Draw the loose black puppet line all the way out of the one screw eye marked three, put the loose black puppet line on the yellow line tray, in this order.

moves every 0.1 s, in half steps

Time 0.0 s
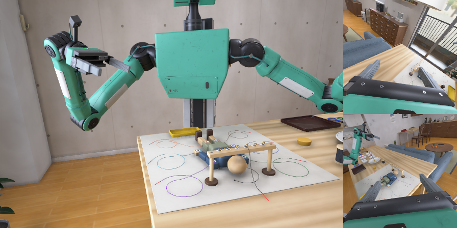C515 R462509402584535458456499410110e402563481 L624505382435539435426488566110e670554479

R498498502 L498498502
B495500500
B482500500
R500496508 B466500500
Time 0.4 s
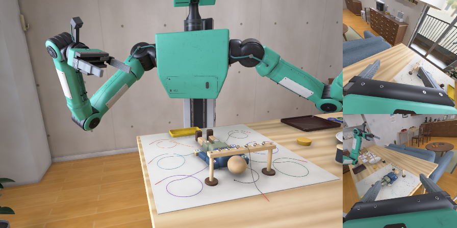C515 R463510406584535459456500410110e403563484 L625506386435540435426488566110e671554482

B455500500
B452500501
B459500501
B472500500
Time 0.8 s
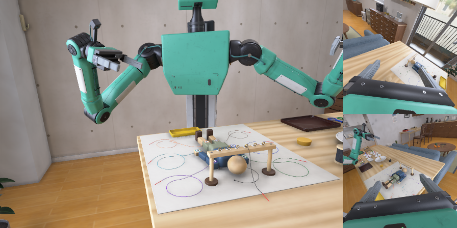C515 R469508426584535458456498410110e408563502 L631505407435539434426488566110e676554500

L496502492
hold
hold
hold
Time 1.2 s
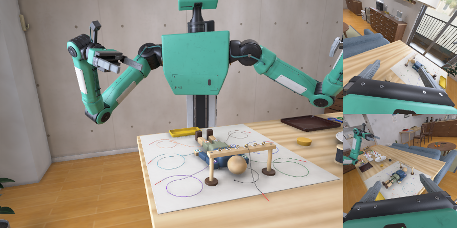C515 R469510425584535459456499410110e409563505 L630505406435540435426488566110e677554503

hold
hold
hold
hold
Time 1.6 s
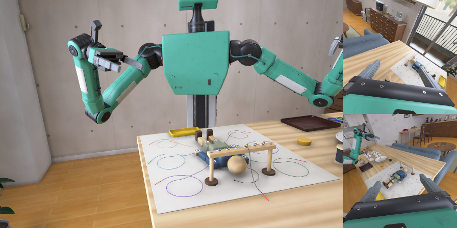C515 R469509426584535459456499410110e409563505 L631505407435539435426488566110e677554503

hold
hold
R512502500502504502496
R530506491504508504486
